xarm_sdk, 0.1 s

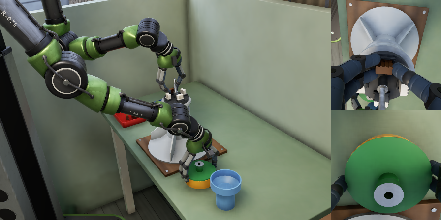R 570 -36 44, 0 0 -100, -85 -53 0, 100, tips 0 -57 145, 12 60 146, -12 60 146. L 474 191 249, 0 0 -100, 85 53 0, 16, tips 0 16 145, 12 -16 146, -12 -18 146. Base. Camera 580 -921 759, -11 87 -47, 99 8 -8
right.set_servo_cartesian([570.3, -36.3, 43.7, -179.9, -0.1, -58.2])
right.set_gripper_position(671)
right.move_thumb(0.0, -56.7, 145.5)
right.move_index(11.5, 60.0, 146.4)
right.move_middle(-11.5, 60.0, 146.4)
left.set_servo_cartesian([473.8, 191.0, 249.0, -179.9, 0.1, 122.0])
left.set_gripper_position(106)
left.move_thumb(0.0, 16.2, 144.7)
left.move_index(11.5, -15.7, 146.4)
left.move_middle(-11.5, -17.6, 146.2)
base.move(0.0, 0.0, 0.0)

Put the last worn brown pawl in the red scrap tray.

right.set_servo_cartesian([570.5, -36.4, 44.1, -179.9, -0.1, -58.2])
right.set_gripper_position(570)
right.move_thumb(0.0, -37.2, 146.3)
right.move_index(11.5, 45.0, 147.8)
right.move_middle(-11.5, 44.3, 147.5)
left.set_servo_cartesian([473.0, 192.5, 262.0, -179.9, 0.1, 122.2])
left.set_gripper_position(1)
left.move_thumb(0.0, 11.9, 144.2)
left.move_index(11.5, -11.9, 145.4)
left.move_middle(-11.5, -14.4, 145.4)
base.move(0.1, 0.0, 0.0)
